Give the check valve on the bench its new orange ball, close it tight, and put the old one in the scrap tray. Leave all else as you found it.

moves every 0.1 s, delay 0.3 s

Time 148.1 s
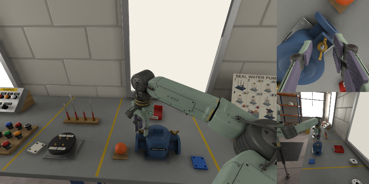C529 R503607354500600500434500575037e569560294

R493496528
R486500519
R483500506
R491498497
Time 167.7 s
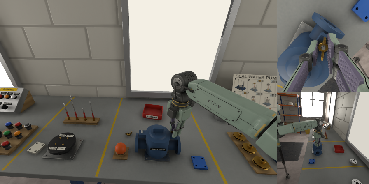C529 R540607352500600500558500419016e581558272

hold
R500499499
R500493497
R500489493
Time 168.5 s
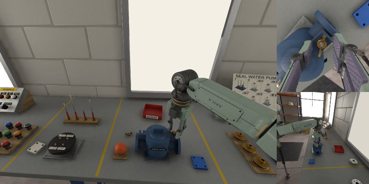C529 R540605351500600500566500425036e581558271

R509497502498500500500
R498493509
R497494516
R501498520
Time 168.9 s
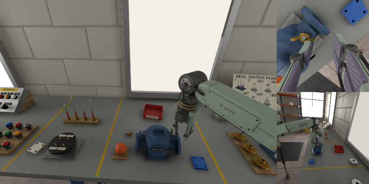C529 R545604344500600501566501425037e584559263

R500505518
R496508512
R489506498
R485502485
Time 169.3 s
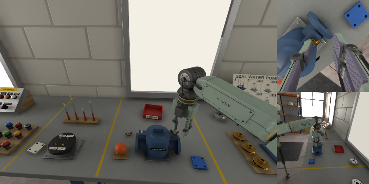C529 R545602349500600500566500425036e582558269

R493500477
R504500476
R514500486
R518500496
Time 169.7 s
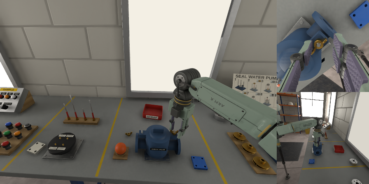C529 R541604349500600500566500425036e581558270

R509496504
R498492509
R497493516
R501498520
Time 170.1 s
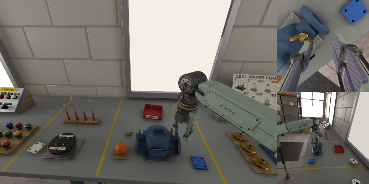C529 R545604344499600500566501425037e584559263

R501505518
R496508511
R488506498
R484502485e503502494
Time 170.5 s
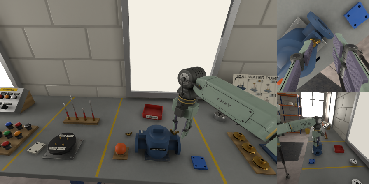C529 R545602350500600500566500425036e582557269

R493500477
R505500476
R515500485
R518500496
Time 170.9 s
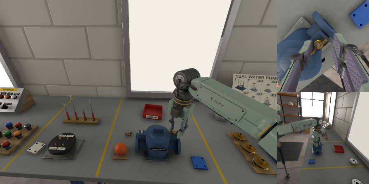C529 R541604349500600500566500425036e582558270

R509496505
R498492509
R497493515
R501498520
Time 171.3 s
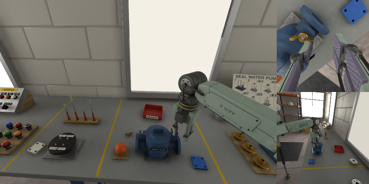C529 R545604343499600500566501425037e584559264

R500505518
R496508512
R489506498
R485502485
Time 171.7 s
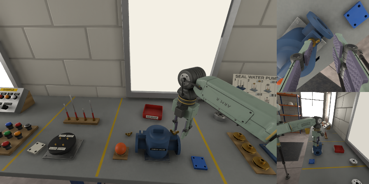C529 R545602349500600500566500425036e582558269

R492500477
R504499476
R515500486
R518500496
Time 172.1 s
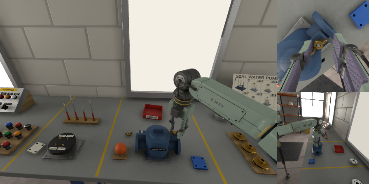C529 R541605349500600500566500425037e582558270

R509496504
R498492509
R497493516
R502498520
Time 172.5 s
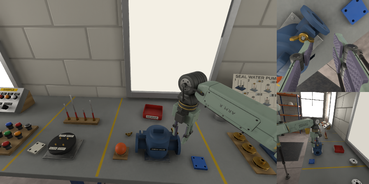C529 R544604344500600500566501425037e584559264

R501505518
R496508511
R488506498
R484502485e502502495
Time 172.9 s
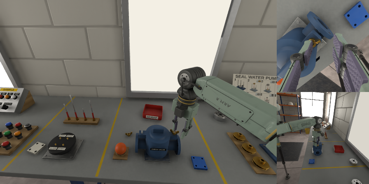C529 R545602349500600500566500425036e582558269

R493500477
R504500475
R515500485
R519499496
